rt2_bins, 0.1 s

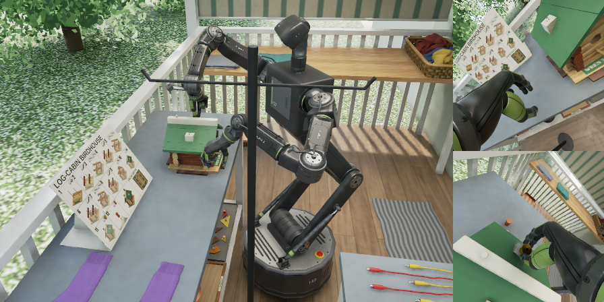R 431 -174 199, 0 1 -100, -48 -88 -1, 19, tips 17 30 124, 23 64 125, 6 64 125, -10 43 56, -22 42 51. L 463 133 131, 3 3 -100, -84 54 -1, 37, tips 15 -21 124, 24 -73 125, 7 -73 125, -10 -40 66, -21 -39 60. Base. Camera 881 1273 942, -32 -79 -53, -92 39 -3

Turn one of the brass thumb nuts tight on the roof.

0 128 128 128 128 128 128 242 129 117 132 129 133 130 129 134 130 128 128 128 128 128 128 128 128 128 128 128 128 157 128 128 128 128 128 128 128 128 128 128 128 128 128 128 128 128 128 128
